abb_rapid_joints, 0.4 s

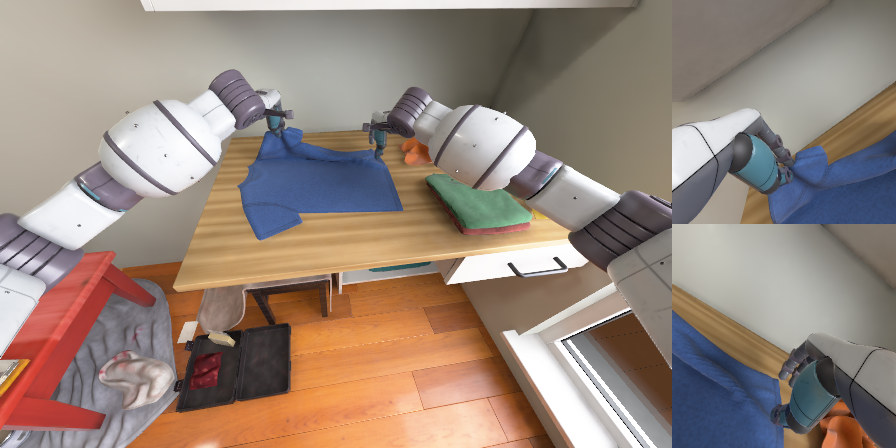R joints 106 36 -67 88 33 -60 51, 987 -139 859, 32 3 -95, 94 7 32, 45, tips 21 24 153, 31 91 155, 6 88 155. L joints 101 40 -56 98 23 -66 52, 962 183 930, 46 1 -89, -89 -1 -46, 0, tips 21 -46 153, 32 -62 155, 5 -61 153. Torso joints 280. Base. Head 0 46. Camera 258 0 1230, 69 0 -72, 0 -100 0
T_ROB_R: MoveAbsJ [106.5,36.4,-66.9,88.0,33.3,-60.1,50.6], vmax, fine, tool0;
T_ROB_R: g_MoveTo 44.7;
T_ROB_R: Set_thumb [20.6,24.2,153.3];
T_ROB_R: Set_index [31.0,90.8,155.5];
T_ROB_R: Set_middle [5.7,87.6,154.9];
T_ROB_L: MoveAbsJ [101.2,40.2,-56.2,98.0,23.3,-65.9,52.3], vmax, fine, tool0;
T_ROB_L: g_MoveTo 0.0;
T_ROB_L: Set_thumb [21.0,-46.1,153.3];
T_ROB_L: Set_index [32.2,-62.2,154.8];
T_ROB_L: Set_middle [5.0,-60.8,153.0];
Set_torso [279.8];
Set_base [0.0,0.0,0.0];
Set_head [0.0,46.1];

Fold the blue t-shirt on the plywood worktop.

T_ROB_R: MoveAbsJ [111.4,31.6,-68.5,77.0,48.7,-61.7,37.0], vmax, fine, tool0;
T_ROB_R: g_MoveTo 52.6;
T_ROB_R: Set_thumb [20.7,21.1,152.4];
T_ROB_R: Set_index [30.7,94.9,154.9];
T_ROB_R: Set_middle [5.7,94.1,154.1];
T_ROB_L: MoveAbsJ [101.4,40.2,-56.1,98.1,23.5,-66.0,52.2], vmax, fine, tool0;
T_ROB_L: Set_thumb [25.1,-76.4,140.8];
T_ROB_L: Set_index [28.0,-41.5,144.8];
T_ROB_L: Set_middle [6.1,-54.4,149.4];
Set_torso [277.8];
